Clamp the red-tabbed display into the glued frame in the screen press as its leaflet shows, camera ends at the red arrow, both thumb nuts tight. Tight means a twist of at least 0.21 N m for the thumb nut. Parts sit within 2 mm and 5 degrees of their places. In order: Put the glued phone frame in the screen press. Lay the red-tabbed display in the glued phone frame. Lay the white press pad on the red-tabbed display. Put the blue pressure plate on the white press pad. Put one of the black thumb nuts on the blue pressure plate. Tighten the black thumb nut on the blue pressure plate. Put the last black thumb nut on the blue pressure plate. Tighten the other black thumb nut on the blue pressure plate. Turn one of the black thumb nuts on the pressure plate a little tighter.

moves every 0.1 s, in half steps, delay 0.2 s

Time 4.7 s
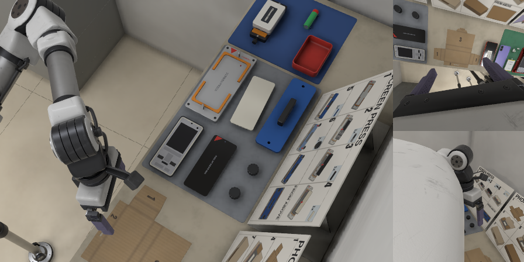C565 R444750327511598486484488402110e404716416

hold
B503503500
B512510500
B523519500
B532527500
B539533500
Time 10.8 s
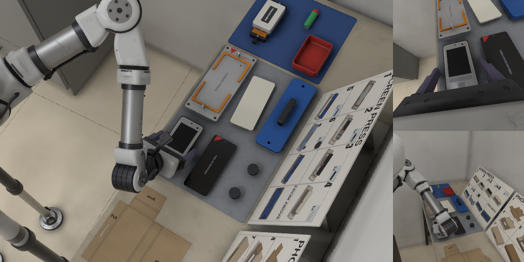C565 R468816388541566563584500446092e445727427

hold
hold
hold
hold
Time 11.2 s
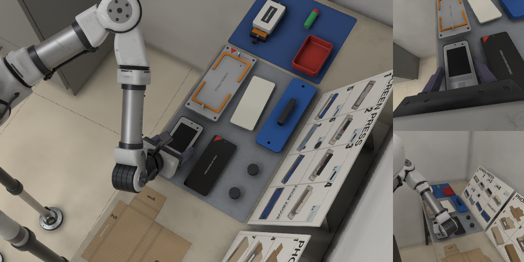C565 R468816388541566563584500446072e445727427

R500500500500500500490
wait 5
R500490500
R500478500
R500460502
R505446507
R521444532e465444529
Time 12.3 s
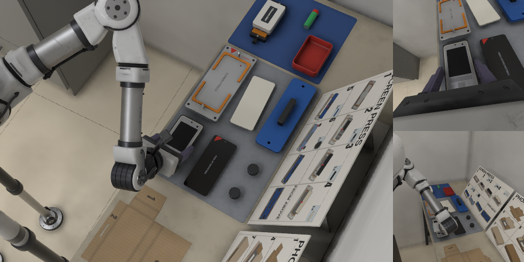C565 R468811389541566563584499446073e443724428

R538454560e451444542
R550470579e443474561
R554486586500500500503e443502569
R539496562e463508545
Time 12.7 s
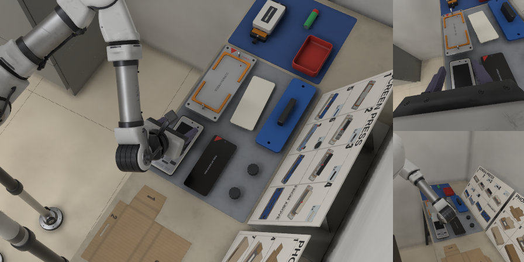C565 R474802397541566564584500446062e437715433

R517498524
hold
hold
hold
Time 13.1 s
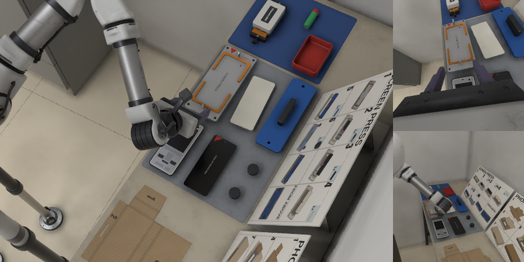C565 R480801407540566564585500447066e429715443

R495500493500500500526
R488500481
R477500464
R468500450
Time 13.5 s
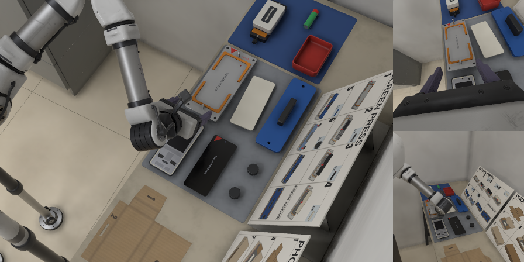C565 R480801406540566564584500447087e429715442

R458502433
R450504423
R454510430500502500500
R465516447
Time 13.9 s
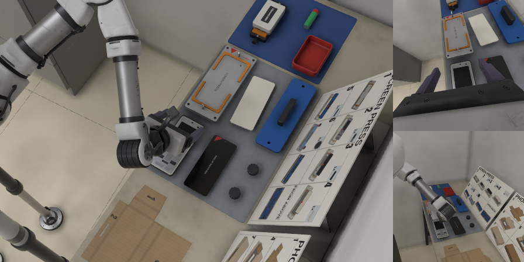C565 R470801392541566563584499446092e438720435

R480522471
R494522490
R500514500
hold
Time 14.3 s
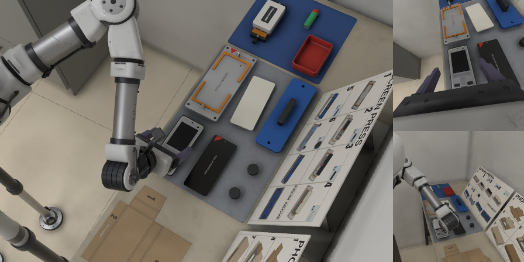C565 R465805385541566563584500446092e443725429

hold
R502504502
R505510507
R509518514
R512526519
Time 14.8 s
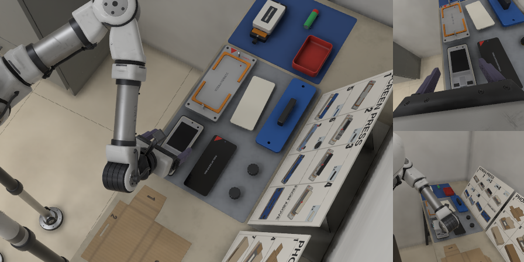C565 R466806385541566563584500446092e443725429

R511534517
R506536510
R503528505
R502516502
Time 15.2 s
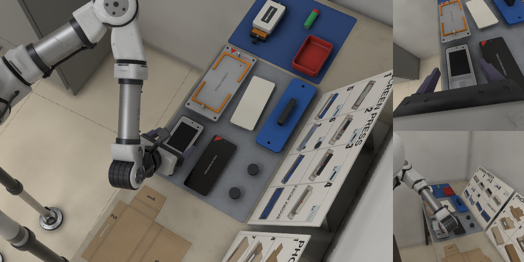C565 R468812389541566563584500446092e443729430

R500508500
hold
hold
R500500500500500500474
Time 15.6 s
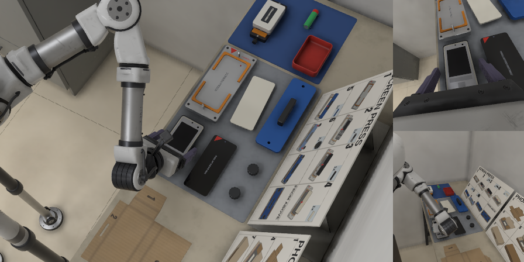C565 R468816389541566563584500446092e444730430

hold
hold
hold
hold
hold
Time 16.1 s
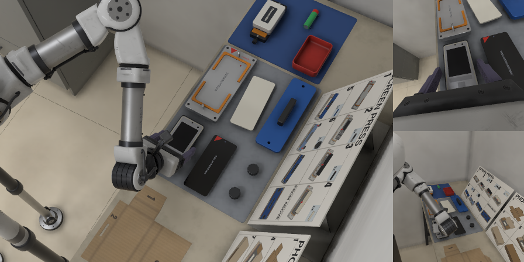C565 R468816389541566563584500446072e444730430

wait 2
R500490500500500500490
R500478500e496480501
R500460500e491466504
R505446507
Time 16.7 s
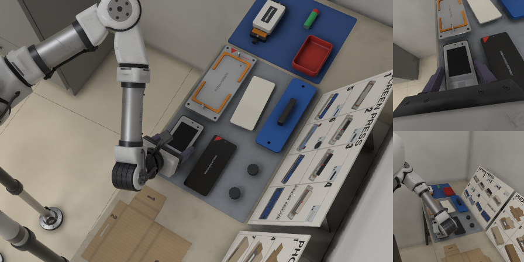C565 R468815389541566563584500446072e443730430

R520446531
R538454558
R550470577
R555484584
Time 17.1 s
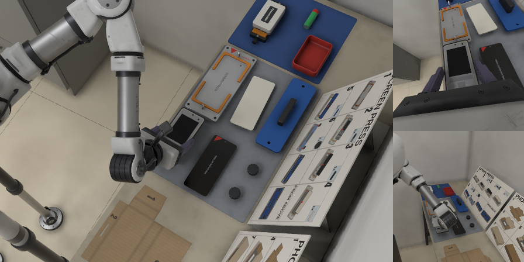C565 R470805392541566563584500446072e439722433

R556494589
R556498587e451510552
R556500587e456520547
R556504587
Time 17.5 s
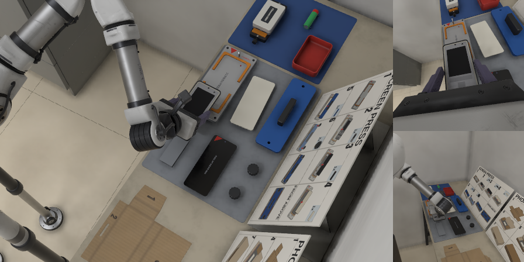C565 R481801409541566563584500446072e428715444

R555510584500500498500
R550520577
R535536553
R518548529500500500500
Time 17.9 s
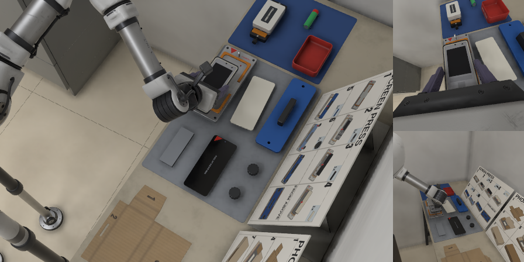C565 R495802429541566564584500446072e419719453

R506540510
R500528500
R500512498
hold
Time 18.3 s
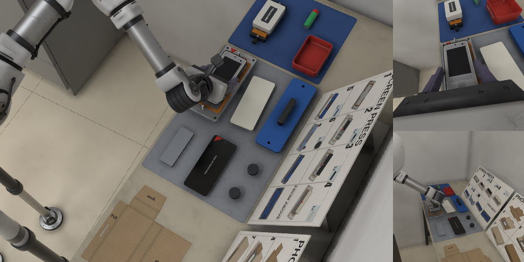C565 R499811435541566564584500446072e421725453

hold
hold
R498504500
R498506500e505498495
R500510500
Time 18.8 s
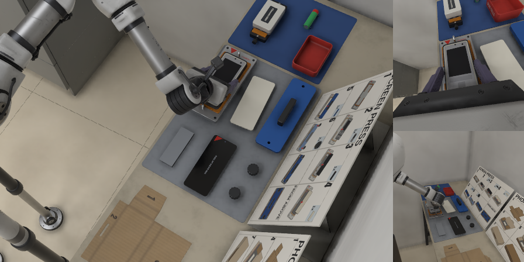C565 R499812435541566563584500446072e421725453

R500510500
R500510500
R500508500
R500506500
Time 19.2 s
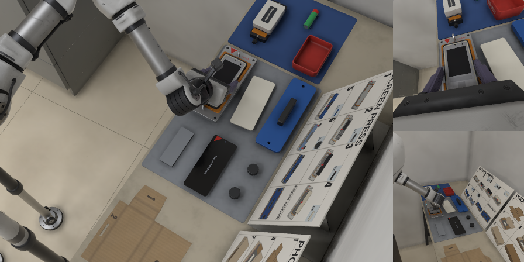C565 R499814435541566564584500446072e422726453

hold
hold
R500502500498500500514
R500502500498500500513
hold
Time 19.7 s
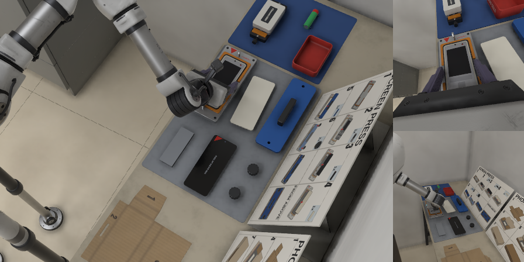C565 R499814435541566564584500446072e422726453

R500502500500500500500
hold
hold
hold
hold
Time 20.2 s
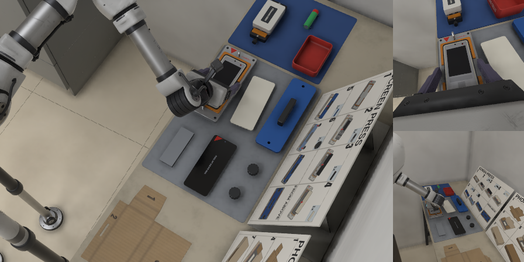C565 R499815435541566563584499446085e422727453

R500490500
R500476500
R499456494
R498444483500500500503
R493450451
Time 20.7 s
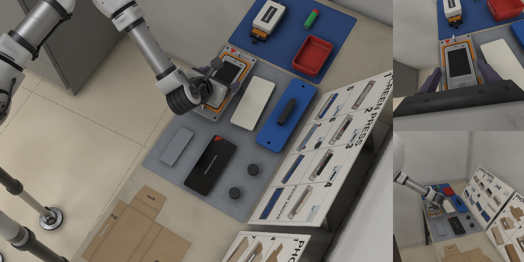C565 R499811435541566563584499446085e421725453

R486464419
R484480398502500498500e549494458
R483490394e560504446
R481498393e560512444
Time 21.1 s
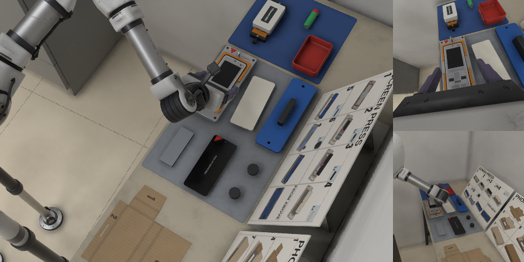C565 R496802422541566563584499446087e423720450

R481500393502498500500
R484500392
R484500392
R483502396500500498500e555498410
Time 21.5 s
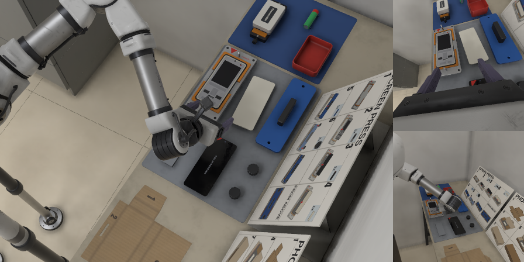C565 R492801396541564565585499447088e439723435

R482504397502500498500e550490407
R486508411e540496415
R489516432e529496427
R494520462e517496453
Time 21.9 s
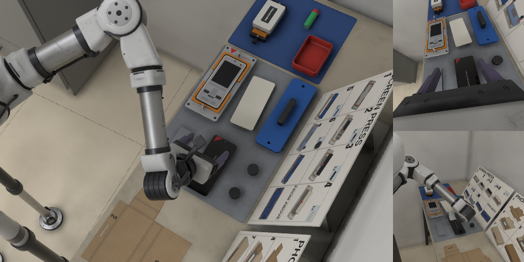C565 R488801377542563565585499447088e447723421

R497520487
R500514500
hold
R500500500
